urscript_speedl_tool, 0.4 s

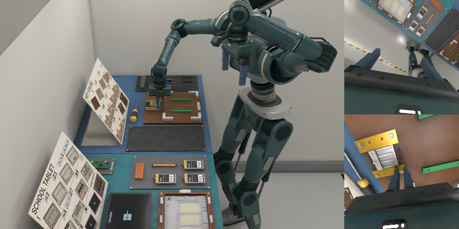R -66 1076 1802, 0 100 0, 100 0 -2, 12. L 202 588 1192, 0 100 0, -34 0 94, 110. Base. Camera 1109, 0 53 85, 100 0 0

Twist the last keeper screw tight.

speedl(in_tool([0.000, 0.000, -0.005, 0.00, 0.01, -1.74]), a=5) # right
rq_move(228) # right
speedl(in_tool([0.000, 0.000, 0.000, 0.00, 0.00, 0.00]), a=5) # left
rq_move(0) # left
set_base([0.000, 0.000, 0.000])
